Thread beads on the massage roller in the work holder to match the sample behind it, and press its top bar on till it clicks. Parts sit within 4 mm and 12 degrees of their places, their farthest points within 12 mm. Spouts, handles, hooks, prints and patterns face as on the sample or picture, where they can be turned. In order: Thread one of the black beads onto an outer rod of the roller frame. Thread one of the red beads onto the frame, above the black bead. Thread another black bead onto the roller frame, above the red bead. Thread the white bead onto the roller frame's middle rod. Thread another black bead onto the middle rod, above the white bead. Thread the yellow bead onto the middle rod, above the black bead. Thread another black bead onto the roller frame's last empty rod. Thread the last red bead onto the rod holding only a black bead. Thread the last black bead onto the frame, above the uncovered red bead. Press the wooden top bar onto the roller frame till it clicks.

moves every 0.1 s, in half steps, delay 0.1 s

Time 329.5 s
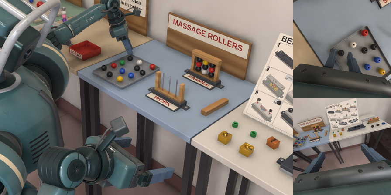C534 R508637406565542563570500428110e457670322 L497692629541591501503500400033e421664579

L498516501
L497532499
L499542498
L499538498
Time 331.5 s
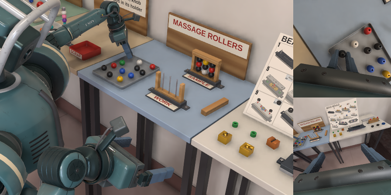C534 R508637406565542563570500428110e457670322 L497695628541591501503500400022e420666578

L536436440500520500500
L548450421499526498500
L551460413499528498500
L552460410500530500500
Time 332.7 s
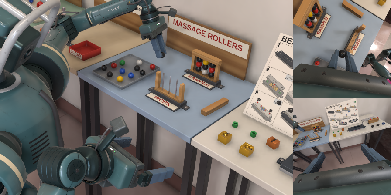C534 R508637406565542563570500428110e457670322 L527670576534592479447500415022e437650581

L553502407499528498500
L549506413500526500500
L537514438500518500500
L523520465497510499500
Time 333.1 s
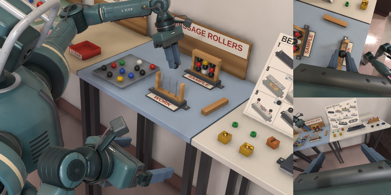C534 R509638405565542563570500428110e457670322 L538671556529592473431500428022e448638579

L507516486
hold
hold
L501498502
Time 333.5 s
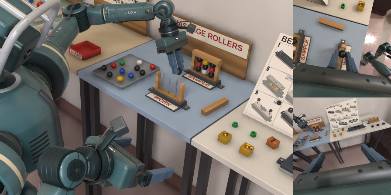C534 R508637406565542563570500428110e457670322 L539673554529591471430500429022e449638579

L501500502
L499506498
L495514493
L494520491
L495520493
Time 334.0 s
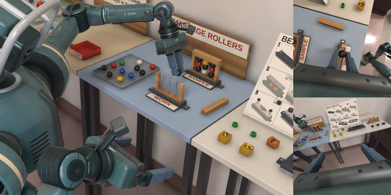C534 R508637406565542563570500428110e457670322 L538676553529591471430500429022e448639579

L497520497
L499522498
L499536498
L499552498
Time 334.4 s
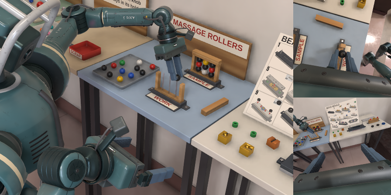C534 R508637406565542563570500428110e457670322 L538681552529591471430500428022e447641580

L498566501
L500568500
L500554500
L500534500
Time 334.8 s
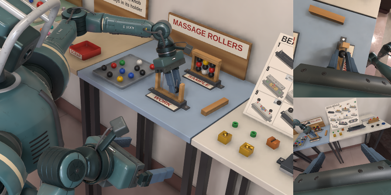C534 R508637406565542563570500428110e457670322 L538694553529591471430500428022e447642580

L499516498
hold
L497502499500502500500
hold
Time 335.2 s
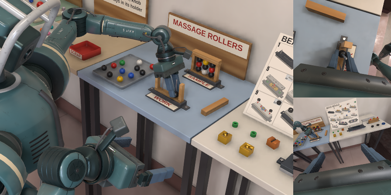C534 R508637406565542563570500428110e457670322 L538696552529591471430500429022e447643580

L500500500
hold
L500500500501500502511
hold
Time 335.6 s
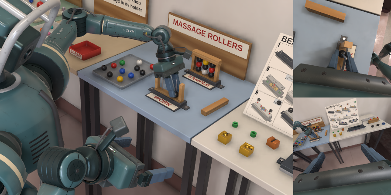C534 R508637406565542563570500428110e457670322 L538696553529591471430500429022e447643580

hold
hold
L500498500
L500484500
L500466500
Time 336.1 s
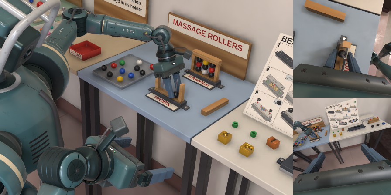C534 R508637406565542563570500428110e457670322 L538696553529592471430500429033e447642580

L500438500
L499416503500498500500
L491406510500494500500
L477416524500490500500
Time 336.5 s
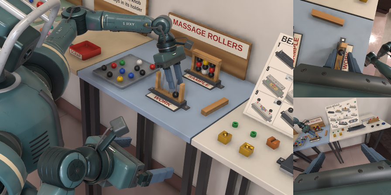C534 R508637406565542563570500428110e457670322 L538682553529591472430500428033e447641580

L456448546500480500500
L435482565500472500500
L426502575498468501500
L425508577498470501500
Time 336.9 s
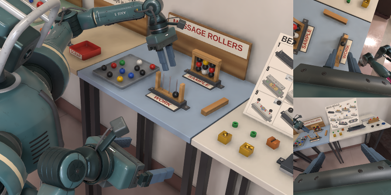C534 R508637406565542563570500428110e457670322 L527672564534591477442500418033e436652581

L425516575501472502500
L425522575501472502500
L426528575501474502500
L428532574501476502500
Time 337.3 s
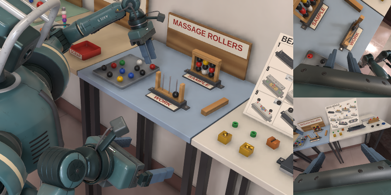C534 R508637406565542563570500428110e457670322 L512675580538591483460500408033e426667579

L426534573501478502500e448540482
L425534575501478502500e438520484
L425534575501476502500e441514483
L428534574501478502500
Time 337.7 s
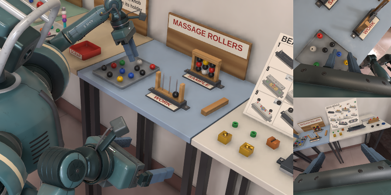C534 R508637406565542563570500428110e457670322 L497682595540591490476500403033e415673575

L432538568500482500500
L437540562500484500500
L454534546
L473526528
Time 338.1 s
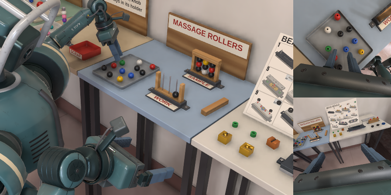C534 R508637406565542563570500428110e456670322 L483689609541591495489499401033e409678571

L488514513
hold
hold
hold
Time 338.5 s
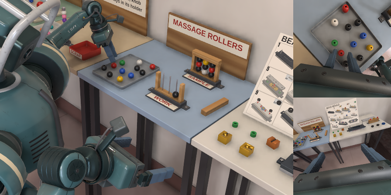C534 R508637406565542563570500428110e456670322 L481692612541591495489500401033e408678571

hold
L500516500
L499532498
L497542499
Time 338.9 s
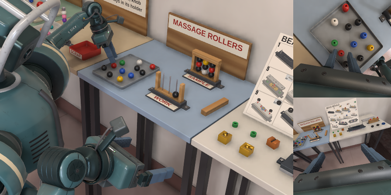C534 R508637406565542563570500428110e456670322 L481695612541591495489500401033e407679570

L498536501
L498524501
hold
hold
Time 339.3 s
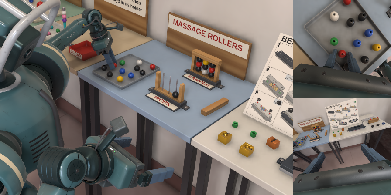C534 R508637406565542563570500428110e456670322 L480700612541591495489500401033e406681569

hold
L500500500500500500467
hold
hold
hold
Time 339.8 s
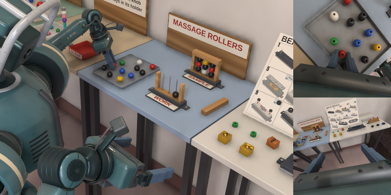C534 R508637406565542563570500428110e456670322 L480700612541591495489500401022e406681569

hold
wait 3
L500486500
L504468499
L514444488500504500500
